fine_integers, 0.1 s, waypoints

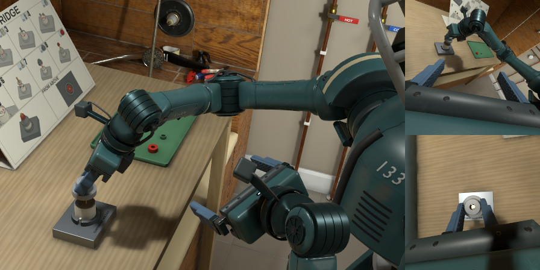R 572 -216 120, 48 -12 -87, -23 -97 0, 32. L 340 11 303, 36 -85 -39, -79 -50 35, 110. Base. Camera 495 687 870, -13 -81 -57, -99 9 9
57243,-21558,12015,29591,-3368,7841,3237,34041,1096,30296,19638,-8105,9997,11000,0,0,0

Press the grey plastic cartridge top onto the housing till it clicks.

57244,-21559,10815,29589,-3444,7738,1998,34038,1096,30297,19638,-8105,9997,11000,-12,-1,-1
